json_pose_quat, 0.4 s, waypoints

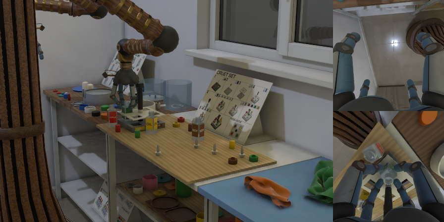R 453 89 114, 0 0 -100, 100 1 0, 49, tips 0 -34 178, 34 0 178, 0 34 178, -35 0 178. L 111 655 309, 0 0 -100, 66 -75 0, 195, tips 0 110 179, 110 0 179, 0 -110 179, -110 0 179. Base. Camera -548 -2062 698, 48 84 -25, 87 -49 0
{"right": {"position": [0.453, 0.089, 0.114], "rotation": [0.001, 0.702, 0.712, 0.000], "gripper": 0.049, "thumb": [0.000, -0.034, 0.178], "index": [0.034, 0.000, 0.178], "middle": [0.000, 0.034, 0.178], "ring": [-0.035, 0.000, 0.178]}, "left": {"position": [0.111, 0.655, 0.309], "rotation": [0.002, -0.936, -0.352, 0.000], "gripper": 0.195, "thumb": [0.000, 0.110, 0.179], "index": [0.110, 0.000, 0.179], "middle": [0.000, -0.110, 0.179], "ring": [-0.110, 0.000, 0.179]}, "base": [0.000, 0.000, 0.000]}

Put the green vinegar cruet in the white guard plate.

{"right": {"position": [0.453, 0.089, 0.118], "rotation": [0.000, 0.706, 0.708, 0.000], "gripper": 0.053, "thumb": [0.000, -0.036, 0.178], "index": [0.037, 0.000, 0.178], "middle": [0.000, 0.036, 0.178], "ring": [-0.036, 0.000, 0.179]}, "left": {"rotation": [0.002, -0.938, -0.347, 0.000]}, "base": [0.000, 0.000, -0.001]}
